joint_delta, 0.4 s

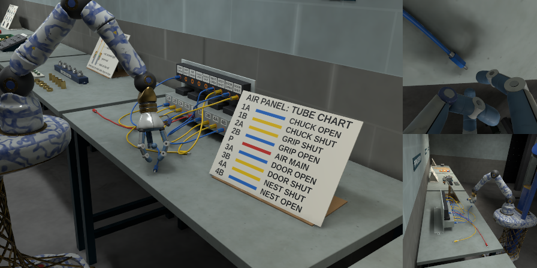R joints 33 35 -8 110 -36 31 96, 371 -375 56, -11 -39 -92, -24 -88 40, 28, tips 0 28 102, 17 10 146, -17 9 147. Torso joints 564. Base. Camera -236 -1452 609, 56 75 -36, 81 -59 2

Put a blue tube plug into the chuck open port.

R356589410420503624719499t500500499i500501500m500500500 B500500500
